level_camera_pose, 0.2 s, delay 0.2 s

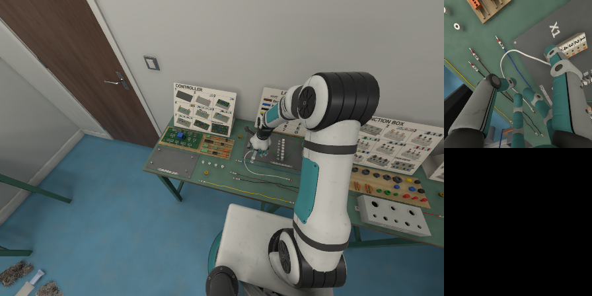R 198 772 483, 0 100 0, 98 0 -18, 20, tips 0 -18 146, 79 -26 149, 10 15 146, -10 15 147, -68 -22 150. Base. Camera 1760, 0 83 55, 100 0 0
R550693371500600500598500482020t500500500i500500500m500500500r500500500l500500500 B500500500

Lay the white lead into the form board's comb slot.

R548694367500600500594500467020i497501500l505502500
